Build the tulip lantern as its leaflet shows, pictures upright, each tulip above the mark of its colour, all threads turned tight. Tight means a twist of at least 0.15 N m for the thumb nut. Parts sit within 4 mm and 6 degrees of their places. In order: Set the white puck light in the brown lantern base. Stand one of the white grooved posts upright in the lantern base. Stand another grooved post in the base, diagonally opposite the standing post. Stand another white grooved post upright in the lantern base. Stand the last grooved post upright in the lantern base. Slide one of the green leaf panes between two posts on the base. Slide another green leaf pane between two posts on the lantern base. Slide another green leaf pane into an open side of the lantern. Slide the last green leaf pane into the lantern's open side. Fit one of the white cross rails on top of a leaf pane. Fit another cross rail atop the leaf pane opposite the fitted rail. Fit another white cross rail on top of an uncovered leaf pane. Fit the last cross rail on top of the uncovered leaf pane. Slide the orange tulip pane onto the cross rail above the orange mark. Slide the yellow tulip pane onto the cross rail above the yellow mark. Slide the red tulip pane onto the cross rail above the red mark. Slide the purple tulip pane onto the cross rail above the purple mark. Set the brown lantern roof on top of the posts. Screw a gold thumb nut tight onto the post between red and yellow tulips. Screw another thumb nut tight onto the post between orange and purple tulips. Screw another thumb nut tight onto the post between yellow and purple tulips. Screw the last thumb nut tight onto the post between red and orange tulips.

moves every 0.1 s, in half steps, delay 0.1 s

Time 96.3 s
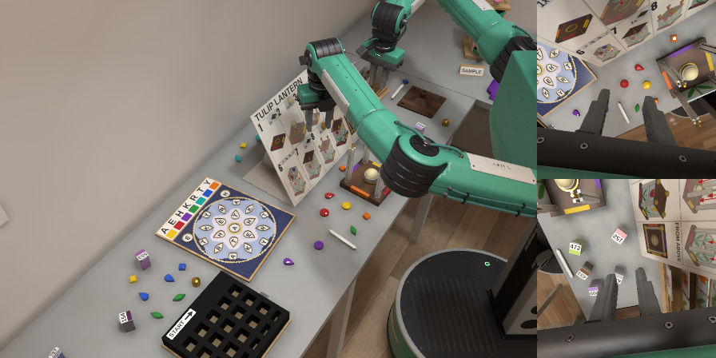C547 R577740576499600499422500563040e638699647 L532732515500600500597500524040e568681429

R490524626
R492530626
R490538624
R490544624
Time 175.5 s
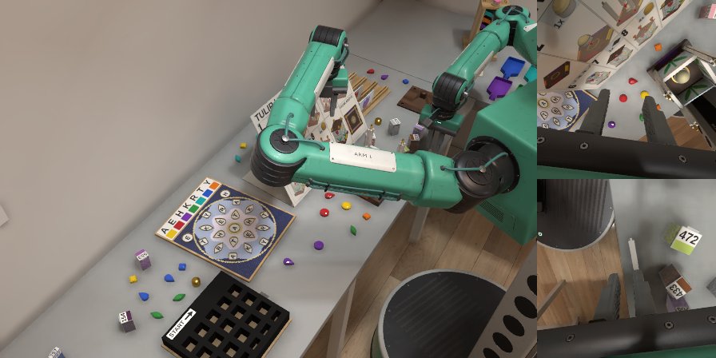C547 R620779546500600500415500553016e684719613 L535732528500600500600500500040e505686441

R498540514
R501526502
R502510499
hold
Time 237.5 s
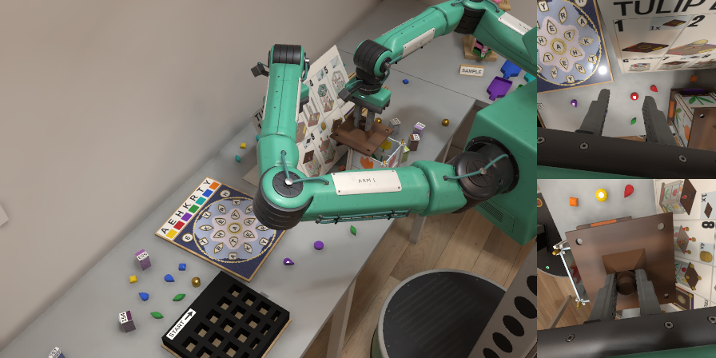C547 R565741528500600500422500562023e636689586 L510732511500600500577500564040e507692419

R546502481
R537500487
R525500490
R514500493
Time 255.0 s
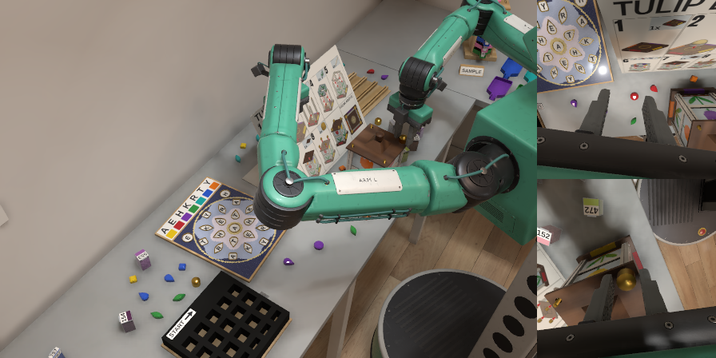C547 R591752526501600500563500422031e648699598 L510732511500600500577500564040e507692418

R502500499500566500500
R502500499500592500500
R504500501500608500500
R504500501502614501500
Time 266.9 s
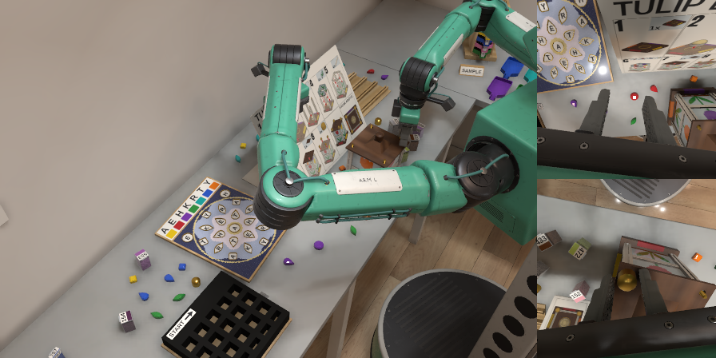C547 R591752526500600500497500400031e649697598 L510732511500600500577500564040e507691418

R502498499500400500500
R502498499500418500500
R502498499500452500500
hold
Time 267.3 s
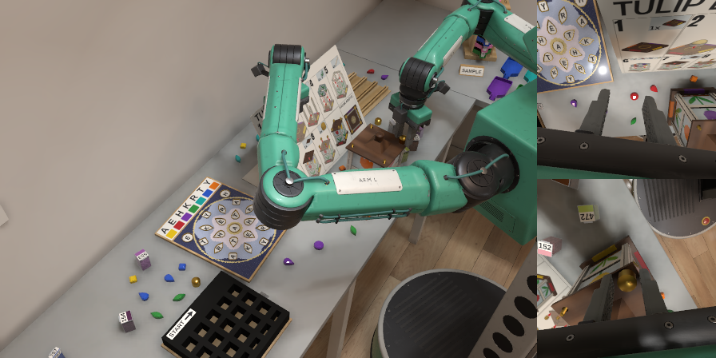C547 R591753526501600500561500421031e648699598 L510732511500600500577500564040e507691418

hold
hold
R504498501500534500469
R504498501500570500500
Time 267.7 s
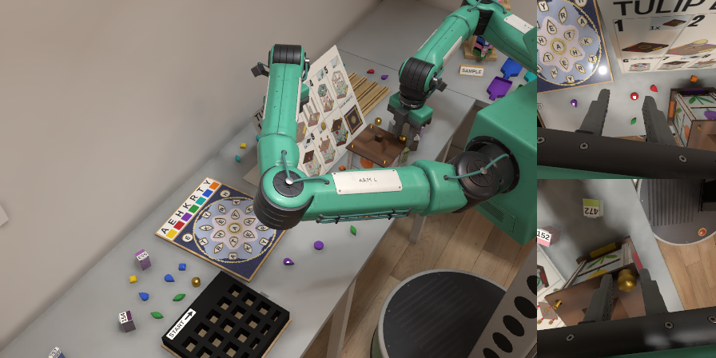C547 R591752526501600500560500420030e648699598 L510732511500600500577500564040e507691418

R502500499500594500500
R502500499502608501500
R502500501502614501500e502478499
R502500501502614501500
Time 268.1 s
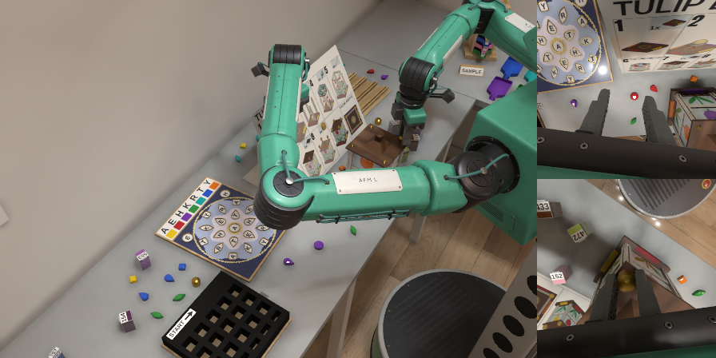C547 R591752526501600500491500400022e649696598 L510732511500600500577500564040e507691418

R504500501502616501500
R504500501502616501500
R504500501502616501500
R504500501502616501500
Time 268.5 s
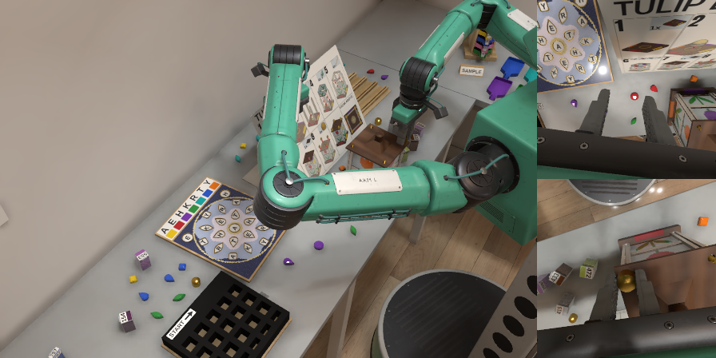C547 R591752526500600499418499443022e650692598 L510732511500600500577500564040e507691418

R502500501500616500500
R502500501500616500500e501478496
R504500501502616499500
R504500501502616501500
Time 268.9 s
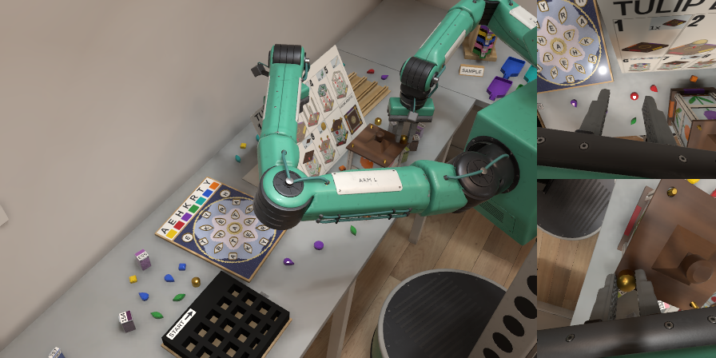C547 R591752526499600499401499516022e650689597 L510732511500600500577500564040e507691419

R504500501500616500500
R502500501500616500500
R502500501502616501500e499470489
R502500501502616501500
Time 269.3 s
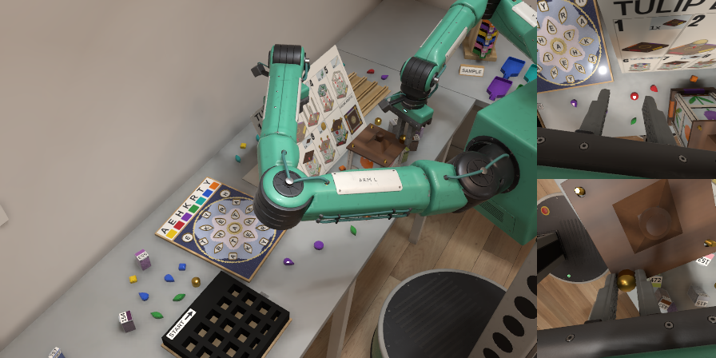C547 R591752526499600500458500591022e650682595 L510732511500600500577500564040e507691418

R504500501502616501500
R504500501502616501500
R504500501502616499500
R504500501502616499500
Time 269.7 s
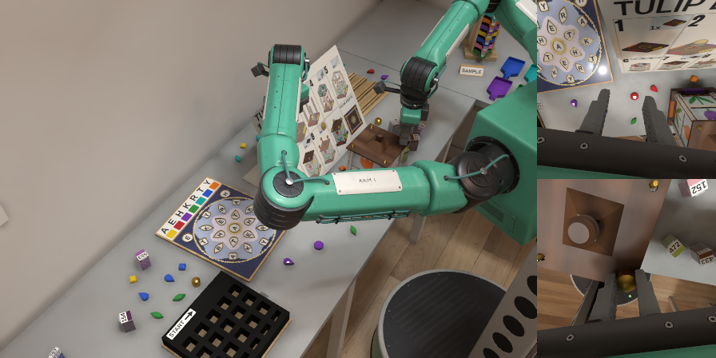C547 R591752526499600500543501590022e651677594 L510732511500600500577500564040e507692419

R504500501504616499500e496464482
R503500503504616499500
R504500501502616499500
R504500501501612498500
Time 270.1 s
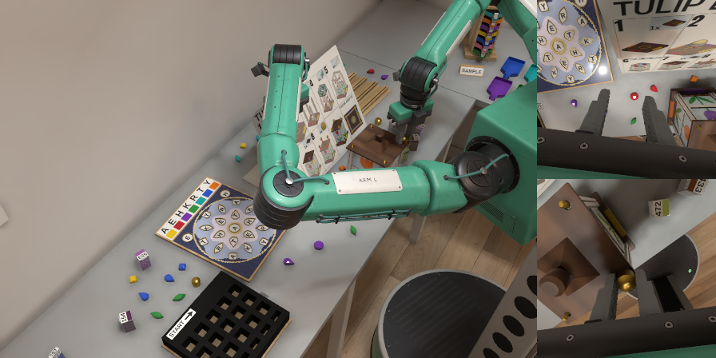C547 R591752526499600500597500524022e651669590 L510732511500600500577500564040e507691419

R504500501502600499500e497466479
R504500501502576499510
R502500499500514500500
R502500501500450500500
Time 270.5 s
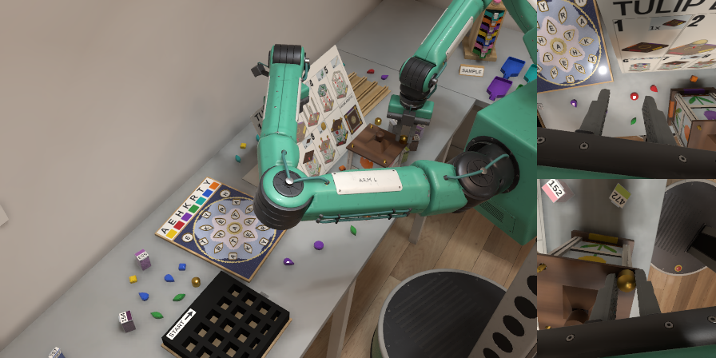C547 R591753526500600501593500462032e651664588 L510732511500600500577500564040e507692419

R502500501500408500500
R502498499500390500500
R502498499500384500500
R502498499498384499500
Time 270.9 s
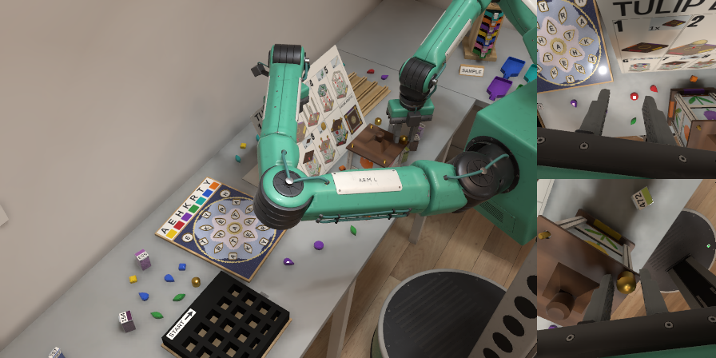C547 R591753526500600501595500531032e650672591 L510732511500600500577500564040e507692419

R502498499498382499500e498532514
R502498499499382502500
R502498499499382502500
R502498499500384500500
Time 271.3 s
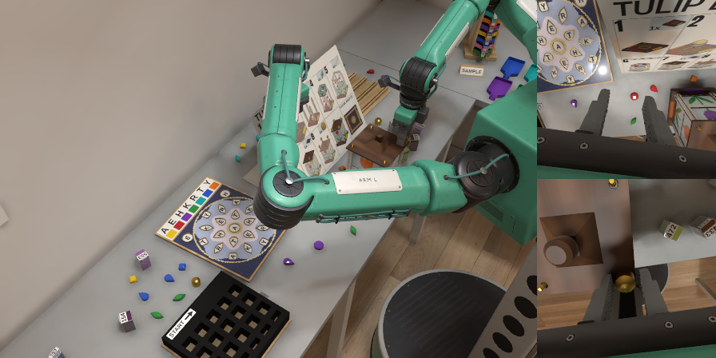C547 R591753526499600501536500593032e650678594 L510732511500600500577500564040e507691418

R502500499500384500500
R502500499498382499500e500526508
R502498499498382499500
R502498499500382500500
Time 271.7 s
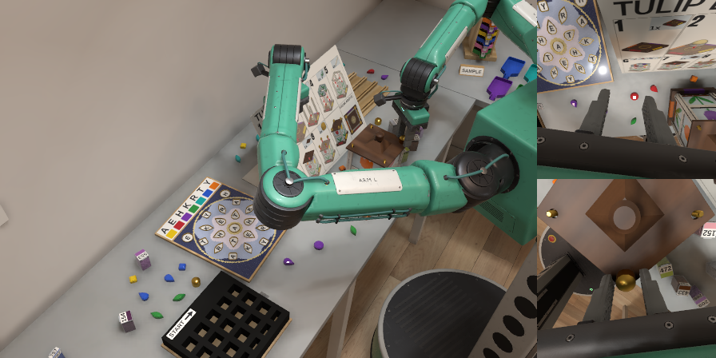C547 R591753526499600500450500587032e650684596 L510732511500600500577500564040e507692418

R502498499499384502500
R502498499498384501500
R504498501500382500500e499518504
R502498499500382500500
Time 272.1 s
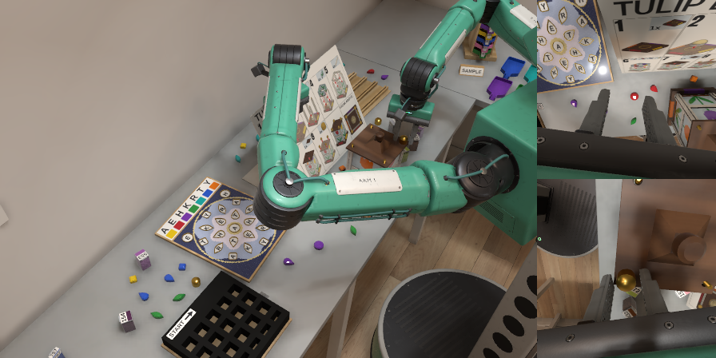C547 R591753526499600499401499516032e650689597 L510732511500600500577500564040e507692418

R503498497500384500500
R504500499500386500500
R504498501500398500500
R502498501500418500500
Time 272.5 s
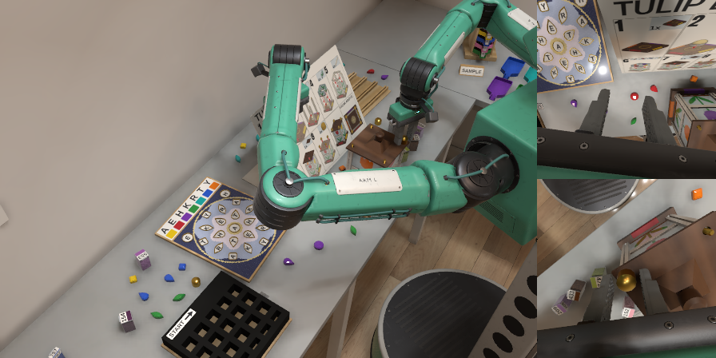C547 R591753526500600499424499436032e649694598 L510732511500600500577500564040e507692418

R502498499500452500500
R502500499
hold
hold
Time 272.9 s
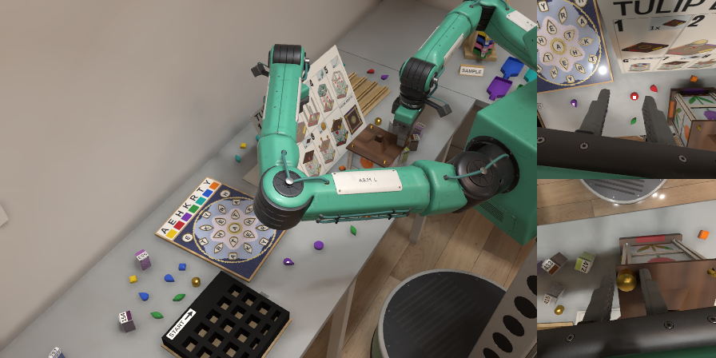C547 R591753526500600500446500416032e649695598 L510732511500600500577500564040e507692418

R504498499500534500468
R502498499500570500500e501486498
R502498501500594500500
R502498501500610500500
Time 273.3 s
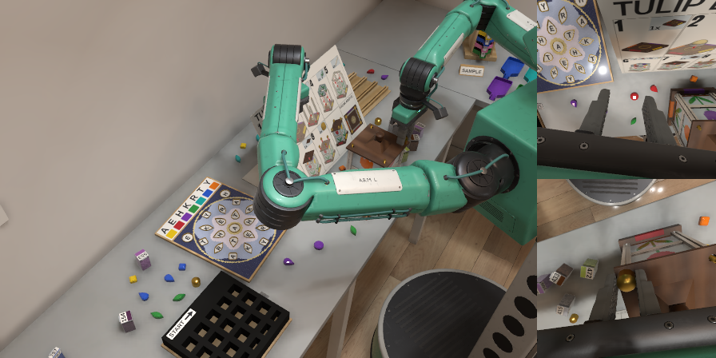C547 R591753526500600499421500439022e649693597 L510732511500600500577500564040e507691418

R502498501502616501500
R504498501502618501500
R504498501502618501500e503476497
R504498501502618501500
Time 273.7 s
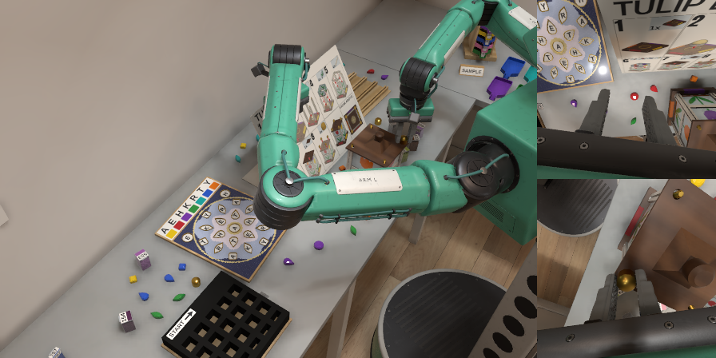C547 R591753526499600499402500522022e650688597 L510732511500600500577500564040e507691418

R502498501502616501500
R502500501502618501500
R502500501502618501500e500472492
R504500501502616501500
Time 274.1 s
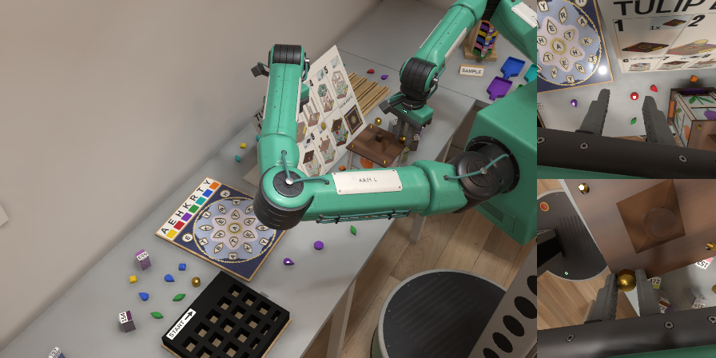C547 R591753526499600500456500590022e650683596 L510732511500600500577500564040e507692418

R504500501502618501500
R503500503502618501500
R503500503502618501500
R504500501504618499500
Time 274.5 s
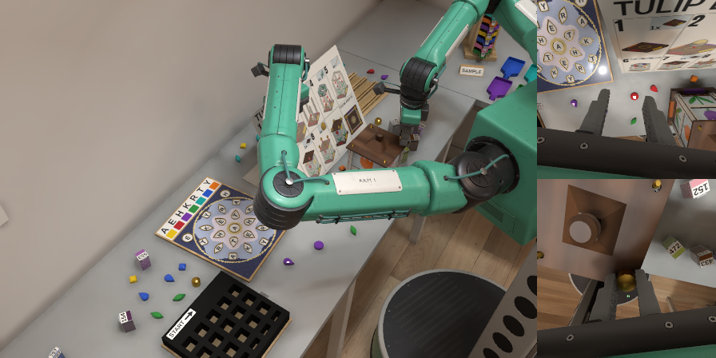C547 R591753526499600499541501591022e651677594 L510732511500600500577500564040e507692419

R502498501500500500500
R502498501
hold
hold
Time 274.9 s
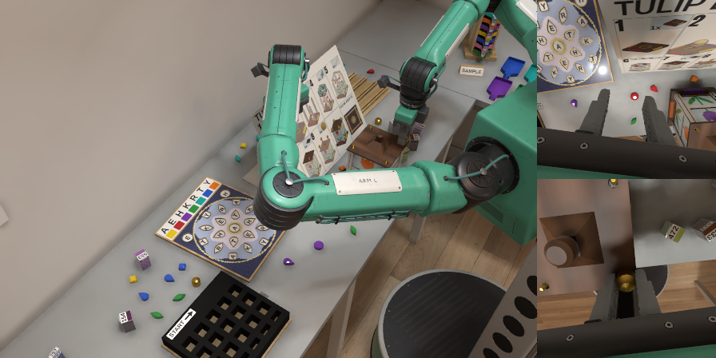C547 R591753526499600499551501586022e651678594 L510732511500600500577500564040e507692419

hold
R502498499500500500500
R504498499500512500500
R504498499500520500500
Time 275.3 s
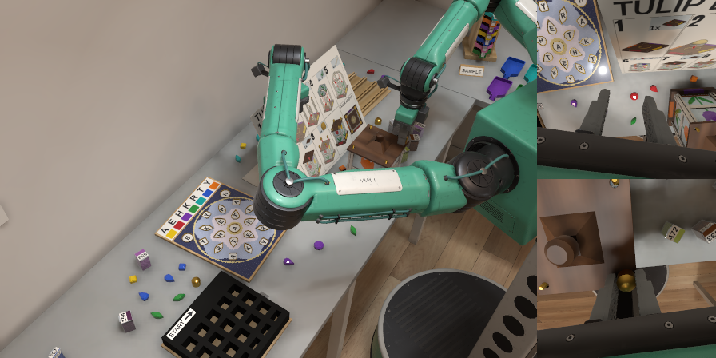C547 R591753526499600500552501585022e651678594 L510732511500600500577500564040e507692418

R502498499500516500500
hold
hold
R504498501
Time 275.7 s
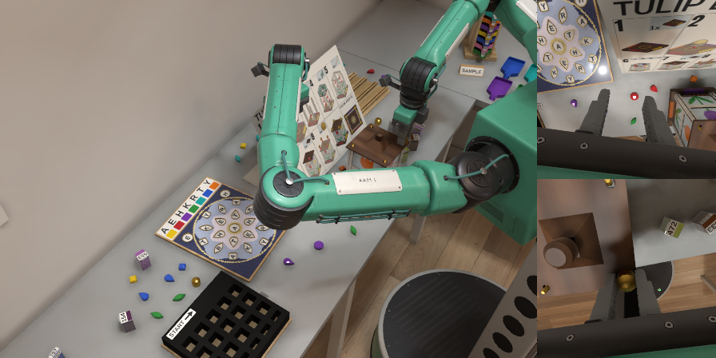C547 R591753526499600500560501580022e650677594 L510732511500600500577500564040e507692418

hold
hold
R502498501500502500510 L498492485
R502496499500502500508 L489490464
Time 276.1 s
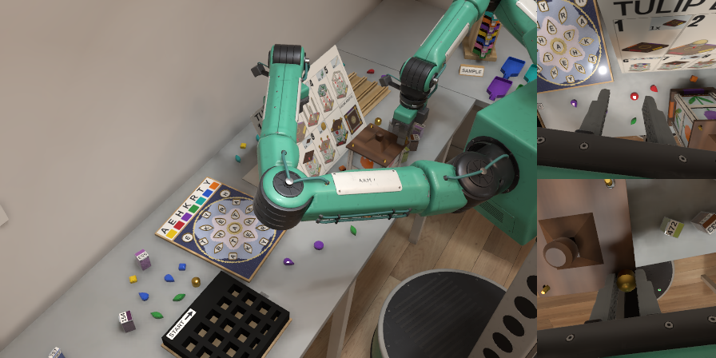C547 R591753527499600499560501580032e651677594 L510732510500600500577500564040e507692417

R503482497 L474500433
R504464499502500501500 L460514407500498500500
R513448514 L454528391
R527448532500500500508 L455536387
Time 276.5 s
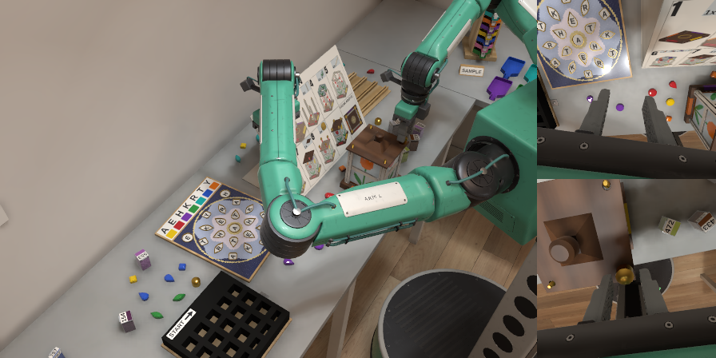C547 R592746527499600500560500580030e653674594 L501735491500600500576500565040e512700401

R544478555 L455540387500498500500
R557516573e577512545 L454540391
R566538581 L453542388498498499500
R563542576 L451544386498498499489e555546434
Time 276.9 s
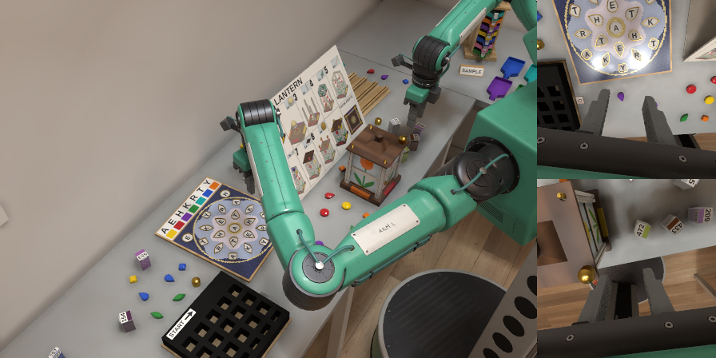C547 R603747542499600500560501580040e670675603 L490744467500600501575499566040e523711382

R549530558501500498500 L451544386499498502500
R532516537 L453544386499498502500
R514504516 L453546386498496499500
R505500505 L451544388e542528466
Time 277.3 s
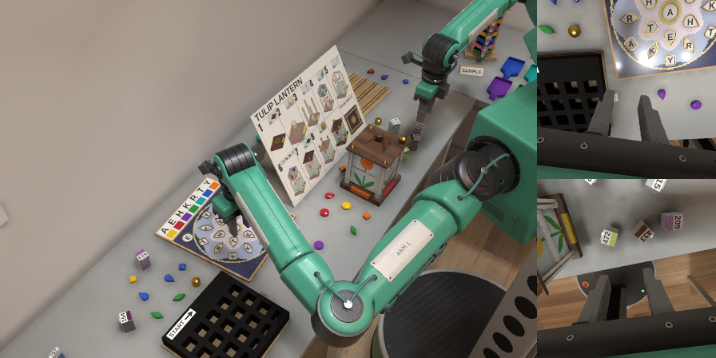C547 R611752551500600500560500580040e681679608 L479754442500600500574499567029e535719369

L453542388499498502500e539526471
L453540388499498502500e536518474
L453538386e528510480
L453538388500498500500e520506487
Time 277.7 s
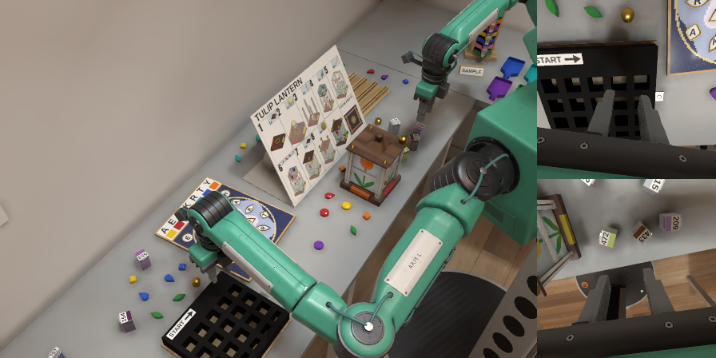C547 R611752551500600500560500580040e681679608 L468764417500600500573500568029e543724364

L451538386e510502492
L449536387499498502500e505502497
L449532385e495498503
L449528385499498502500e487496509
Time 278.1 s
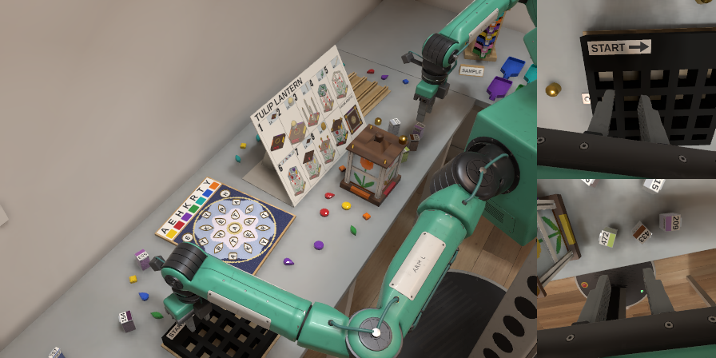C547 R610752551500600500560500580040e681679608 L456773392501600501572499569029e545725362

L452522392e478490515
L455514402499498502500e470486519
L467506427e470486519
L479498455e475490516
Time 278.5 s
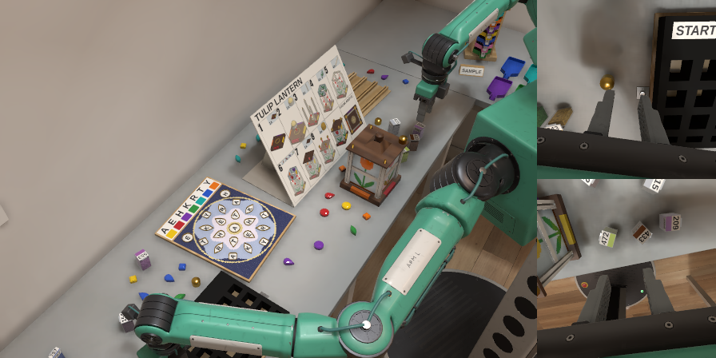C547 R610752551500600500560500580040e681679608 L447777370501600501571499570029e540722366

L489494480e487496511
hold
hold
hold
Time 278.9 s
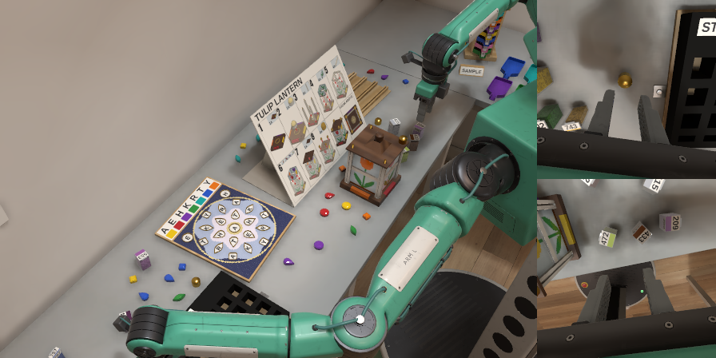C547 R610752551500600500560500580040e681679608 L445777368500600501571500570029e539722367

hold
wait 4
L502516501
L501538498
L501554496
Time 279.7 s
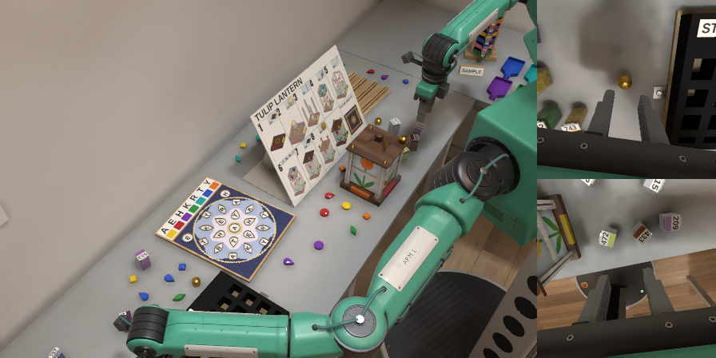C547 R611752551500600500560500580040e681679608 L445780368500600500571500570029e538722367

L501558498
L502544499
L502526501
L502512501e494510507
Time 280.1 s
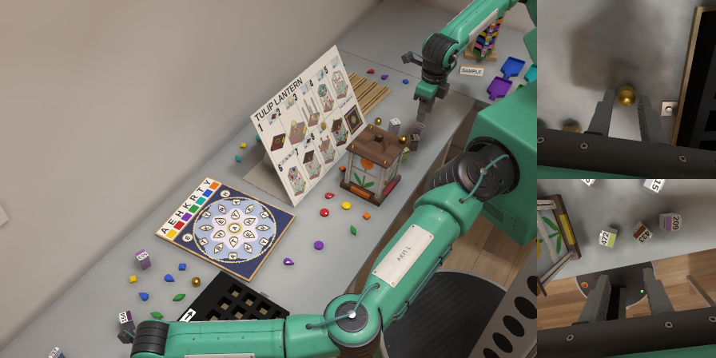C547 R610752551500600500560500580040e681679608 L444791368500600500571500570029e537723368

L502504501e495506505
Le497502503
L504498499
hold
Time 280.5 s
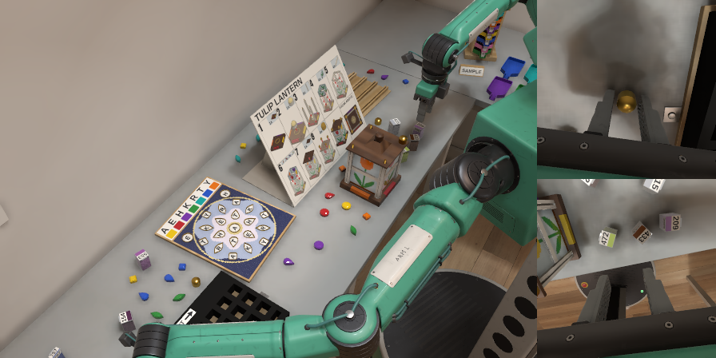C547 R610752551500600500560500580040e681679608 L444793368500600500571500570029e537724368

L504498499498500499471
L502496501
L502496501
hold
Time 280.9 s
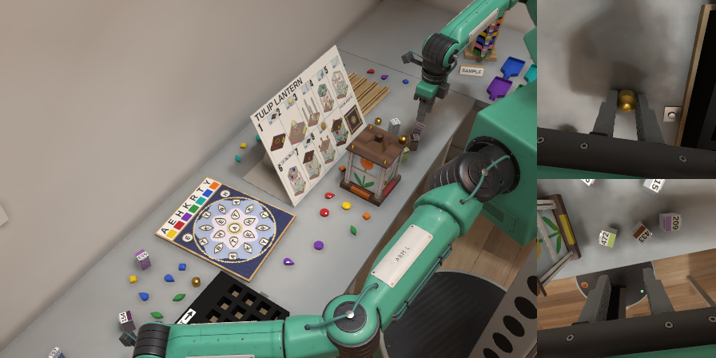C547 R610752551500600500560500580040e681679608 L444793368500600500571500570022e537724369

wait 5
L504496499
hold
hold
hold
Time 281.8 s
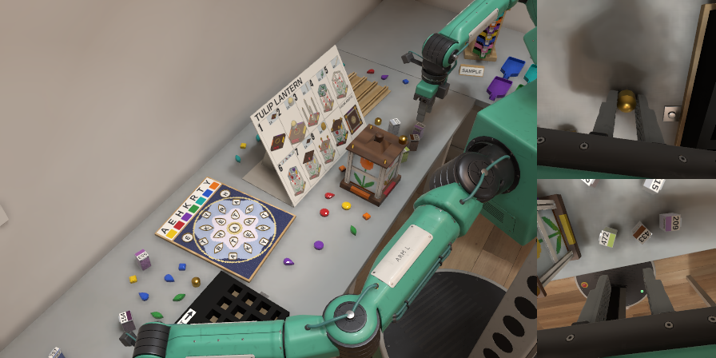C547 R610752551500600500560500580040e681679608 L445793367500600500571500570022e537724368

L502480501
L502458501
L506424508500494500500
L509398521500488500500e510494492
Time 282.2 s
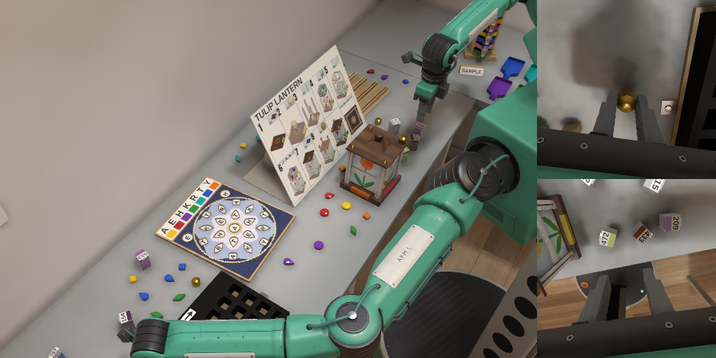C547 R610752551500600500560500580040e681679608 L445784368500600500570500571022e538722367

R504498499 L517392546500482500500
L526402573500476500500
L535416594500470500500
L542428602500468500500
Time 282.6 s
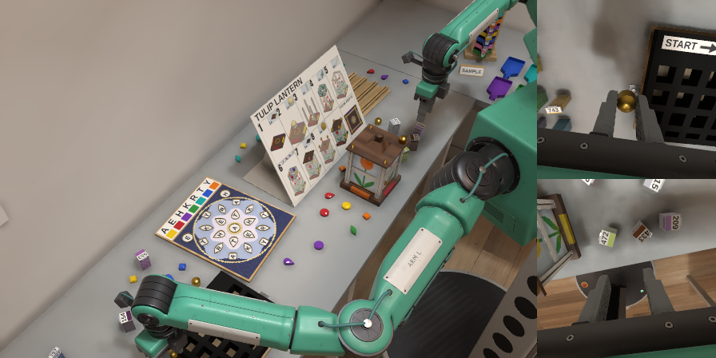C547 R611752551500600500560500580040e681679608 L449765380499600500559501581022e540721365

L546440607500466500500
L552450611501464498500e496474499
L557456614501464498500e494466500
L561460615500462500500e491470504
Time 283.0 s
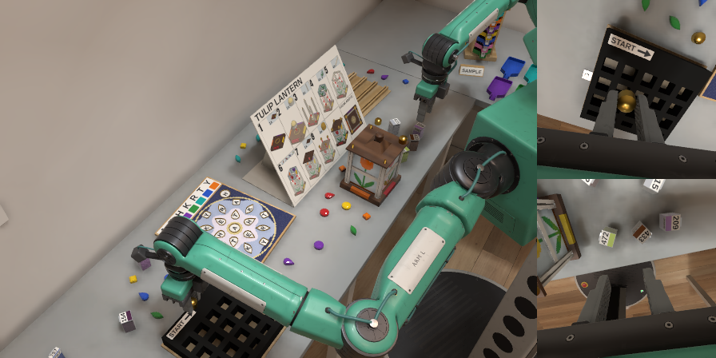C547 R611752551500600500560500580040e681679608 L460752406500600499533501594022e541717364

L563466616502462501500
L567470617502462499500
L567474615501462498500
L570478613500462500500e468496527
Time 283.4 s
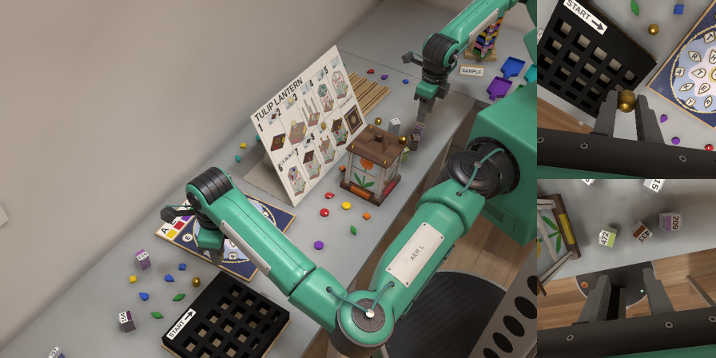C547 R611752551500600500560500580040e681679608 L474746431500600499505501600022e538713366

L574480612500464500500e462496534
L577480609502466501500e462490535
L579482608502468499500e458486541
L581484608501470498500e451484551
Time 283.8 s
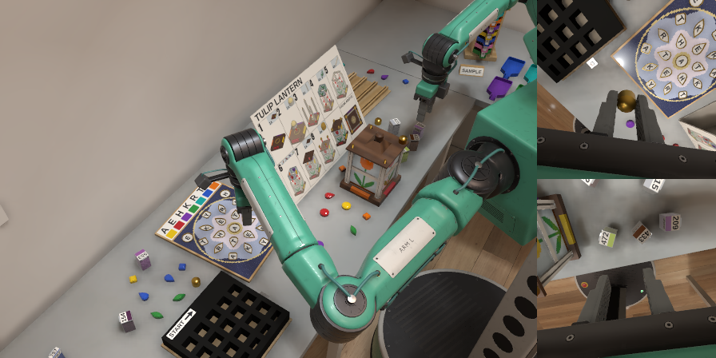C547 R611752551500600500560500580040e681679608 L490742454499600500479500598022e530712374

L584488607500474500500e447482559
L586490605500478500500
L587492601501486498500
L589494602
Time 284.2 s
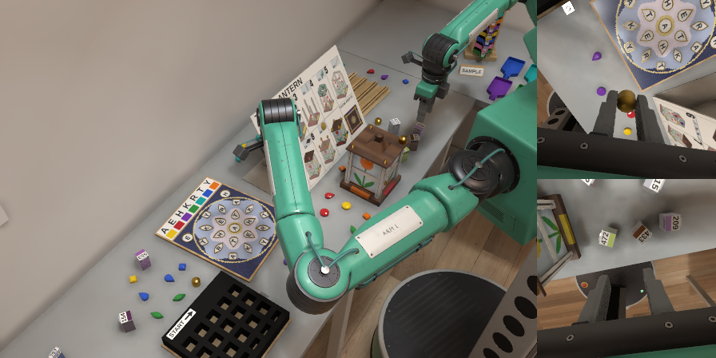C547 R611752551500600500560500580040e681679608 L508740477500600499464501593022e519707387

L592496599502498501500
L594498597e452472597
L597500596e456464606
L600500592
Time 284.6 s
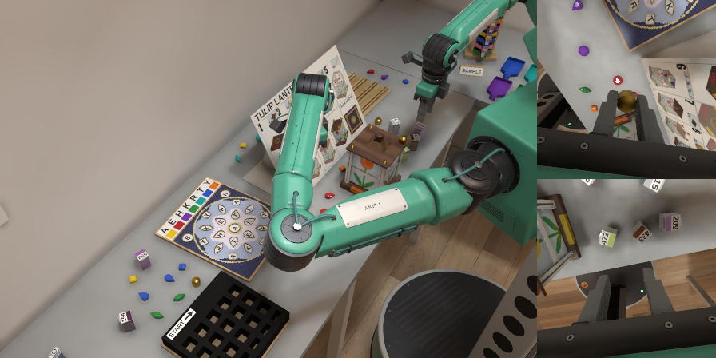C547 R611752551500600500560500580040e681679608 L528740498499600500463500593022e508701409

L601504588
L601510587
L599516580
L592520567e494480616
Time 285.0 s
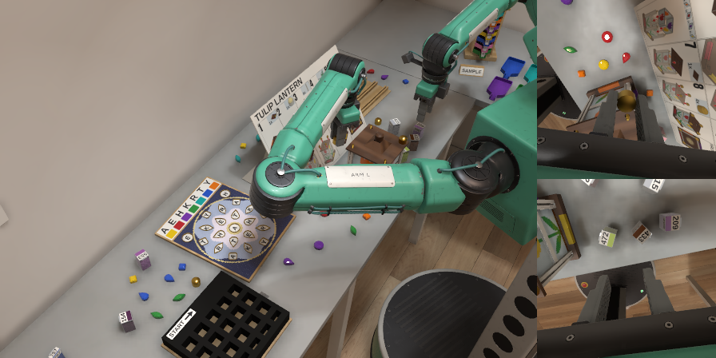C547 R611752551500600500560500580040e680679608 L550742516500600499463500593022e503696437

L566522546e501490585
L542520528e501498552
L520512511e501506527
Le500504508
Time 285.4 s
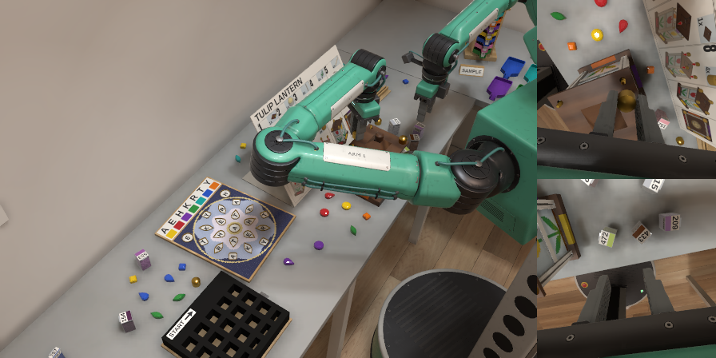C547 R611752551500600500560500580040e680679608 L560747523500600500463500593022e503695449

hold
hold
hold
L499500496
L498502493
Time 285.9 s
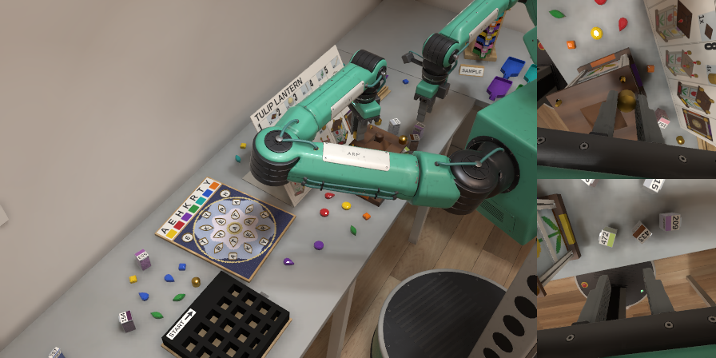C547 R611752551500600500560500580040e680679608 L559747523500600500463500593022e503695449

L498504493
L498504493
L496504493
L496504493
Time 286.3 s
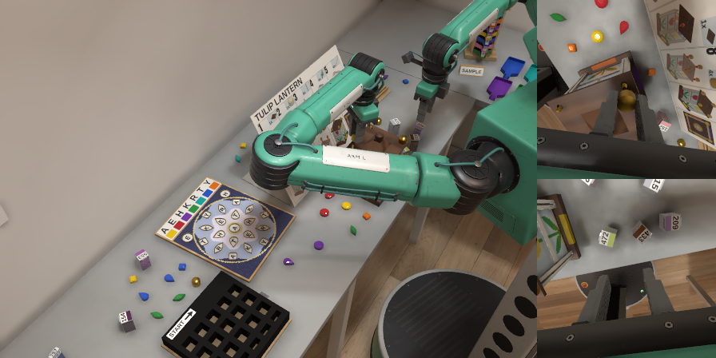C547 R611752551500600500560500580040e680679608 L558748522500600500463500593022e503696447

L498504493
L498506493
L500506494
L501508496
